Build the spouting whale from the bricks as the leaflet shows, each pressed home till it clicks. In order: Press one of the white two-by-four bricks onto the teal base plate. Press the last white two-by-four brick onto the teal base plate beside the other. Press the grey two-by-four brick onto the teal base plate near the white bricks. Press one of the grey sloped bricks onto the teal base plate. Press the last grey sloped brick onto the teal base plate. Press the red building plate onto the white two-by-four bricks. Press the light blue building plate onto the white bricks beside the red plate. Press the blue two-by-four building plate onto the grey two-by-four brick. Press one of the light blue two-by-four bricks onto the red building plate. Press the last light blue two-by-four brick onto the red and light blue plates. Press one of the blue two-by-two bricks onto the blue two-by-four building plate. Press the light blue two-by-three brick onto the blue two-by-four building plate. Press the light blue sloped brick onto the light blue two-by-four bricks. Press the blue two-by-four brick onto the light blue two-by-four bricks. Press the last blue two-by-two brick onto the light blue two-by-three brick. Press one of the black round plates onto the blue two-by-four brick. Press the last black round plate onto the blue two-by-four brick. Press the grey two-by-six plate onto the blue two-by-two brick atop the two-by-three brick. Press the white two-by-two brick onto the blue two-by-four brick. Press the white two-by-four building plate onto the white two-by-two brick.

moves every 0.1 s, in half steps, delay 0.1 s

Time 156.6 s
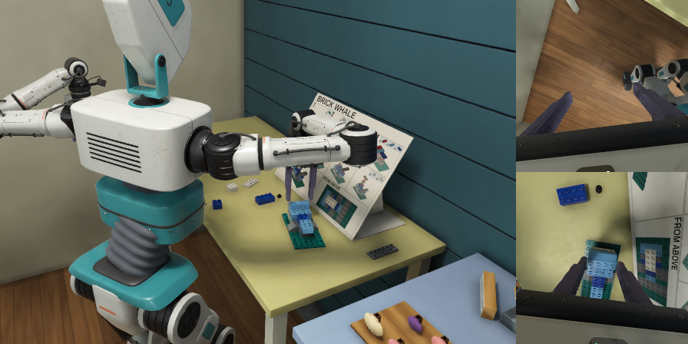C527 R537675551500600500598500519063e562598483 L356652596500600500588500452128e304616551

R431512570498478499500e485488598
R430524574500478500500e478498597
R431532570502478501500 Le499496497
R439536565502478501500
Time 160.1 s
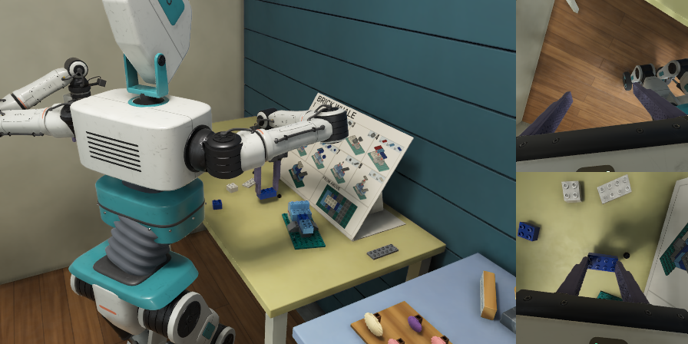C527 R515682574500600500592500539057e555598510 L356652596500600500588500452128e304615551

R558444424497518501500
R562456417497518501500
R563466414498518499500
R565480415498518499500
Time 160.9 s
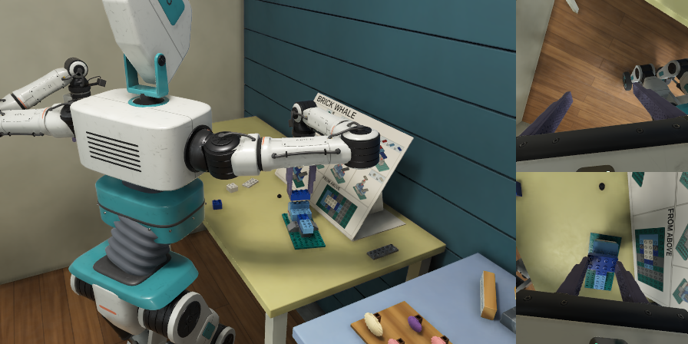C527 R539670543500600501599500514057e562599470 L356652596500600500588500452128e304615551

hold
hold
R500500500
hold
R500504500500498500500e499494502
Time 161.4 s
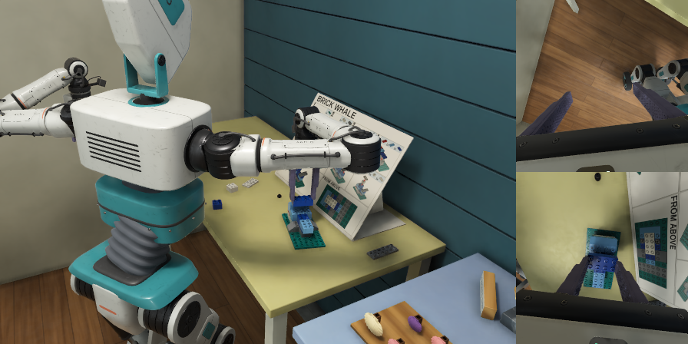C527 R540672542500600500599500513057e562599470 L356652596500600500588500452128e304615551

R497510501
R497520501500498500500
R500528500
R501524503
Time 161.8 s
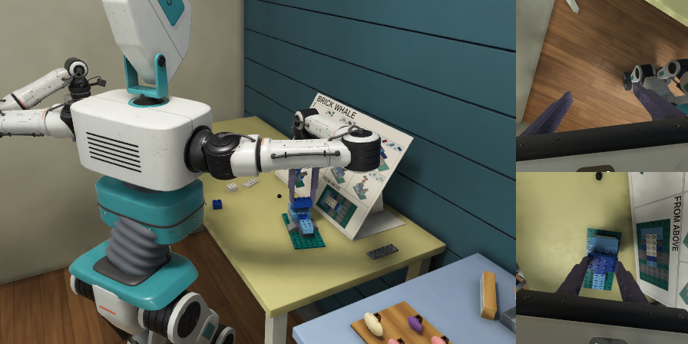C527 R540676542501600500599500515057e563600471 L356652596500600500588500452128e304616551

R498516504
R499510502
R500508500
R497506501
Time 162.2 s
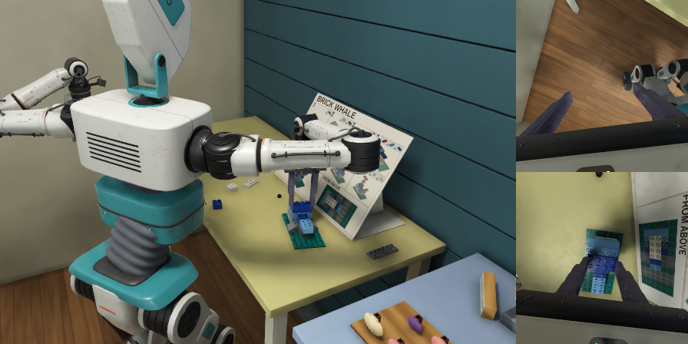C527 R540679542500600500599500515057e563600472 L356652596500600500588500452128e304616551

R496502500
R500502500
R506502501
R504504500
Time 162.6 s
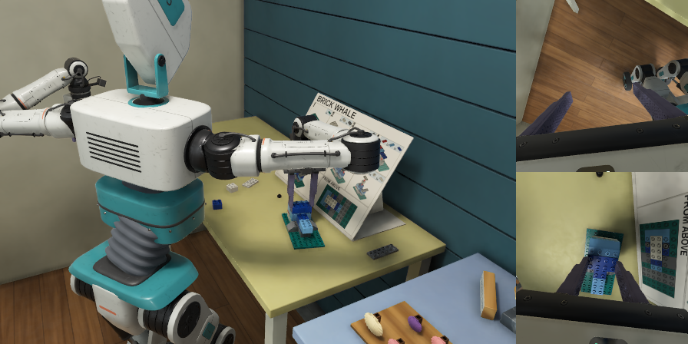C527 R540679542500600500599500515057e563600472 L356652596500600500588500452128e304616551

R498506499
R496516498
R498526499499500502500
R498530499
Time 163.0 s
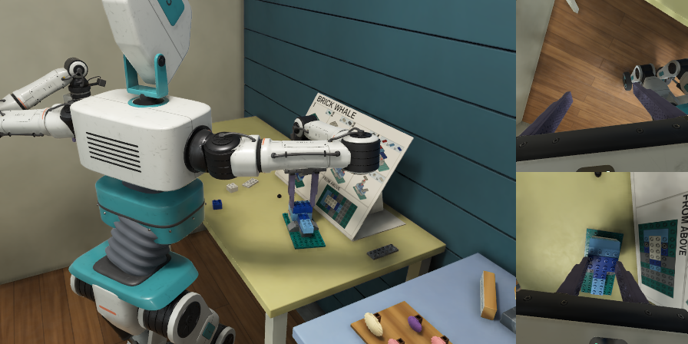C527 R540680542501600500599499514057e563601472 L356652596500600500588500452128e304615551

R498534499
R499534497
hold
hold
hold
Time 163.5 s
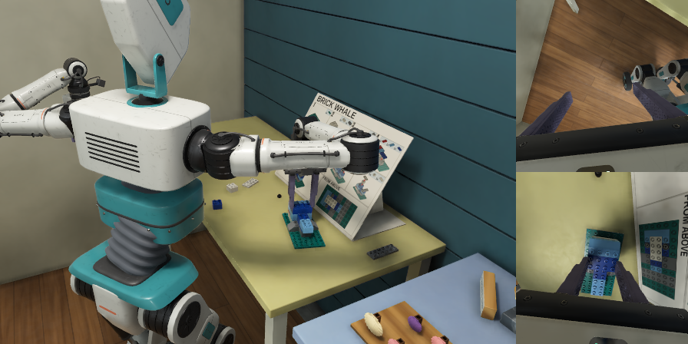C527 R540680543500600500599500514057e563601472 L356652595500600500588500452128e304615551

R499518497
R499504497499500502510
R499500497499500502506
hold
hold
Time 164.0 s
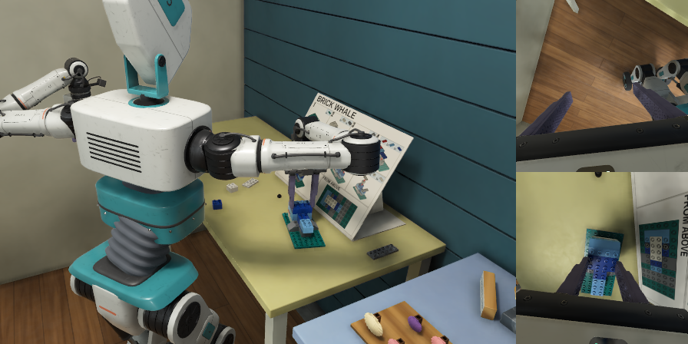C527 R540680542500600500599500514065e563601471 L356652596500600500588500452128e304616551

R497496501
R487482502
R472466510
R439472522501498498500e500476543
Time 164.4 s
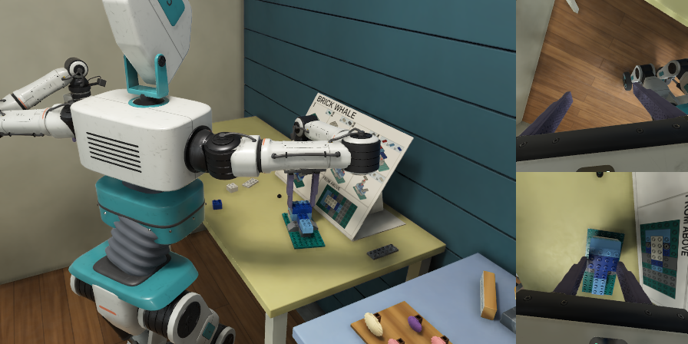C527 R538677543499600500599501514063e563600473 L356652596500600500588500452128e304616551

R406486532500496500467
R392500538
R387508538500498500500
R387514538
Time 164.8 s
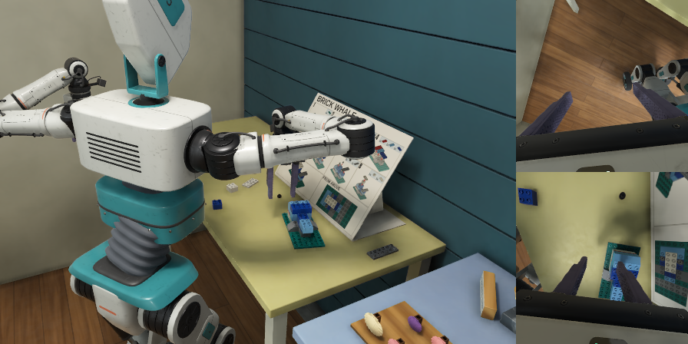C527 R515675551501600500599499517063e561596493 L356652596500600500588500452128e304616551

R386516540501498503500e466494611
R388518541501496503500e455496612
R389522539e445504609
R392524538
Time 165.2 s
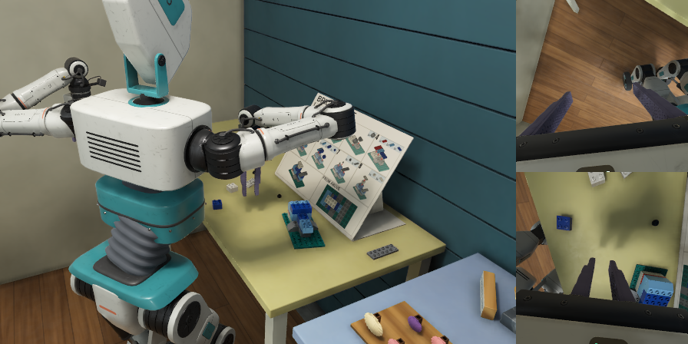C527 R490679559500600500598500519030e550595518 L356652596500600500588500452128e304616551

R398526535502498501500
R418526527
R445524519501498503500
R474516511501498503500
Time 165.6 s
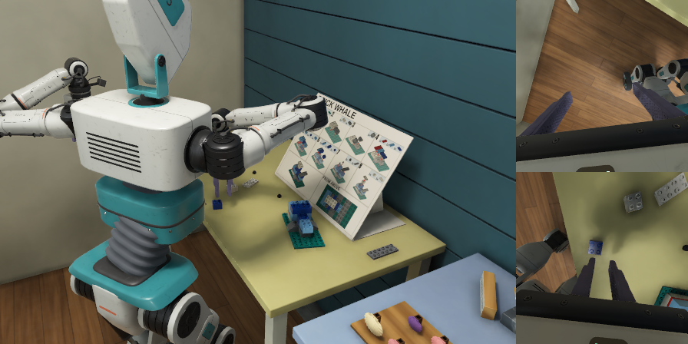C527 R472685565500600500598500520030e538599534 L356652596500600500588500452128e304616551

R494506503
R500500500
hold
R500502500
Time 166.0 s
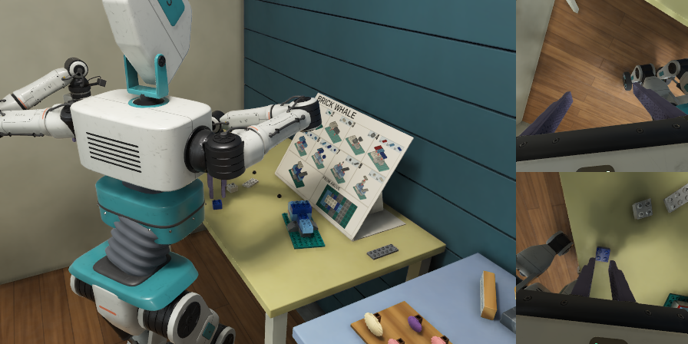C527 R471685565500600500598500520030e537600535 L356652596500600500588500452128e304616551

R499514506
R498526512
R498532512
R498530508
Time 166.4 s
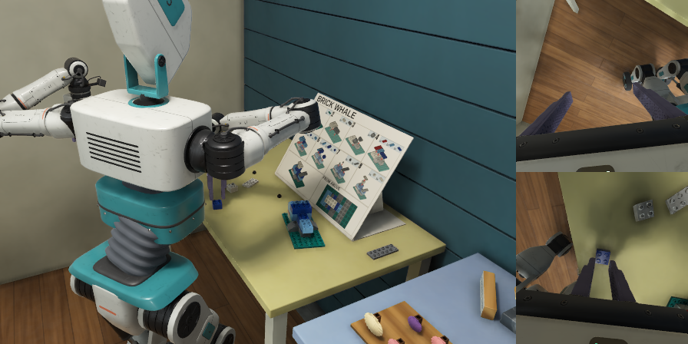C527 R470689567500600500598500520030e536603536 L356652596500600500588500452128e304616551

R498520504
R499506502501500498500
R500500500
R500500500500500500471
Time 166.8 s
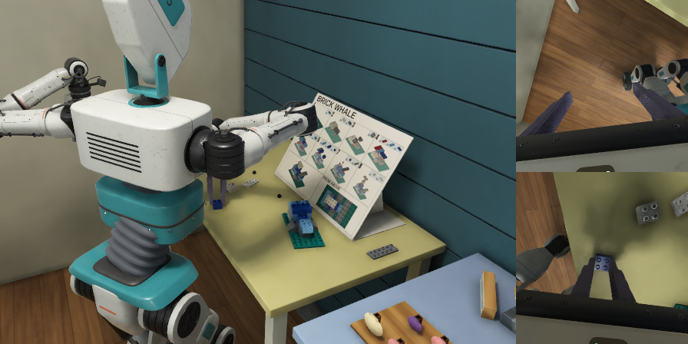C527 R470693568500600500598500520030e535604537 L356652596500600500588500452128e304616551

hold
R500502500
hold
hold
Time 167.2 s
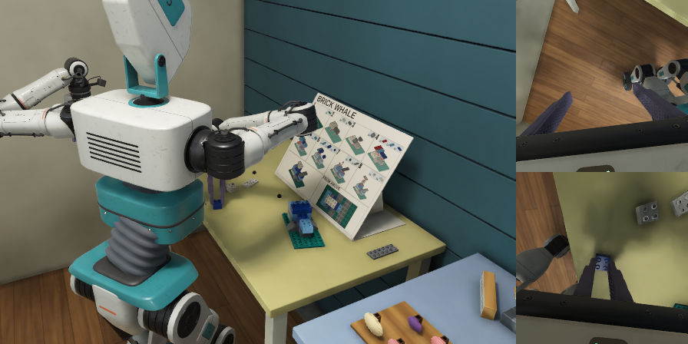C527 R470693568500600500598500520025e535604537 L356652596500600500588500452128e304616551

hold
R510480494
R524458483500502500500
R553448467
R581450450e566462422
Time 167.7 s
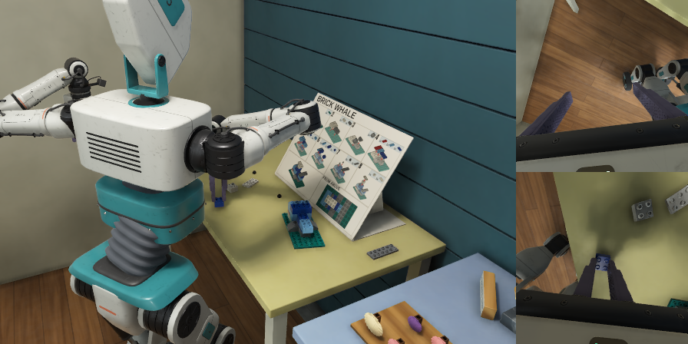C527 R474687565500600500598500519025e541600531 L356652596500600500588500452128e304616551

R594456441498502499500e572466402
R596462438498502499500e568476389
R599466437498502499500e560486378
R601468436e548490369
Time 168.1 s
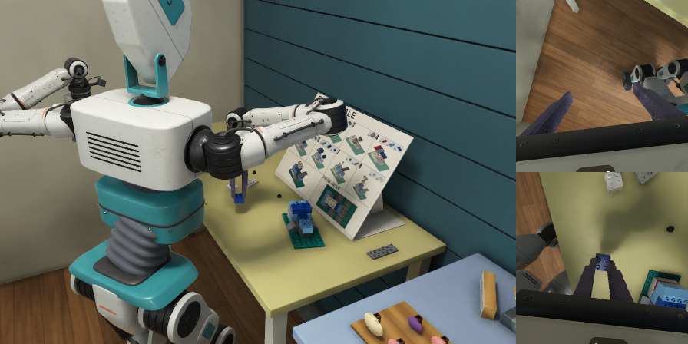C527 R494677553500600501598500518025e557594506 L356652596500600500588500452128e304615551

R602472434498502499500
R602474434
R604478435498502499500
R605482433
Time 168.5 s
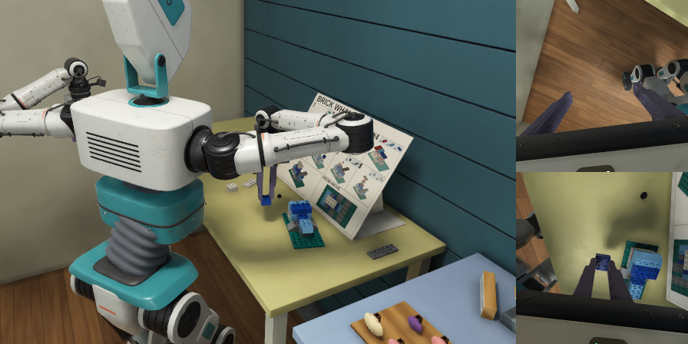C527 R517671539499600501599501517025e562597474 L356652596500600500588500452128e304616551

R604488435496502498500
R598496438
R577512452
R551524468499502497500
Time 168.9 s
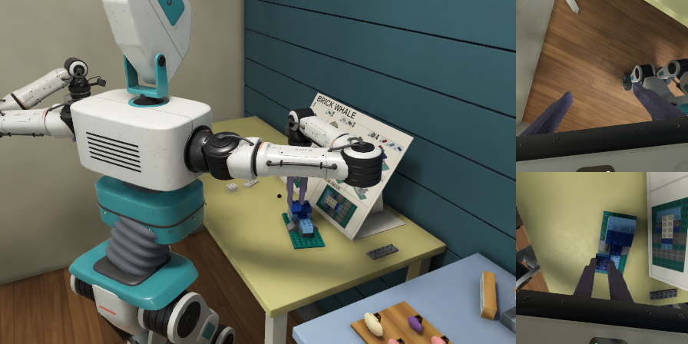C527 R540670524499600500599501516025e559603451 L356652596500600500588500452128e304616551

R526518484
hold
hold
hold
